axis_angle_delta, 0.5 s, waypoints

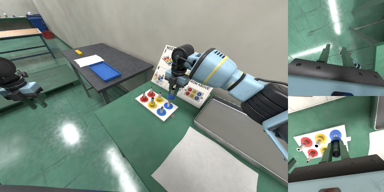R 606 -138 122, -1 -1 -100, -69 -72 1, 22. L 480 544 115, -1 0 -100, 27 -96 0, 35. Base. Head 3 43. Camera 188 5 477, 73 4 -68, 5 -100 0

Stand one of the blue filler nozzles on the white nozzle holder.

right position: 0.2 0.4 -1.4; rotation: 0.91 -0.35 0.22 0.6; gripper: 0.0
left position: 0.0 0.0 0.0
base: 0.0 0.0 0.0
